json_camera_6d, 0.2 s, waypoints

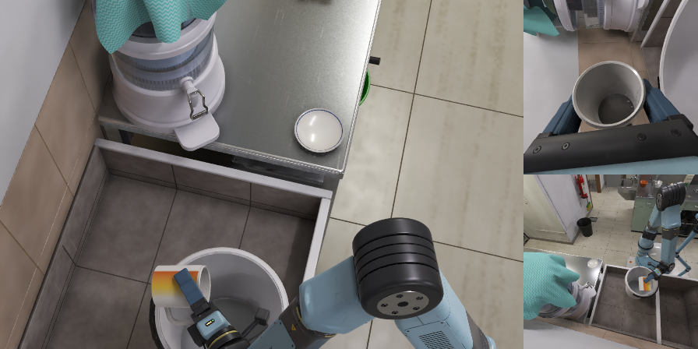R -140 214 1496, -51 -72 48, 20 44 88, 82. Camera 1649, 2 -41 -91
{"arm": {"position": [-0.140, 0.214, 1.496], "rotation": [0.836, -0.543, 0.083, 0.199, 0.440, 0.875], "gripper": 0.082}}

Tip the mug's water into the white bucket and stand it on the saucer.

{"arm": {"position": [-0.096, 0.154, 1.529], "rotation": [0.747, -0.651, -0.133, 0.485, 0.397, 0.779], "gripper": 0.072}}
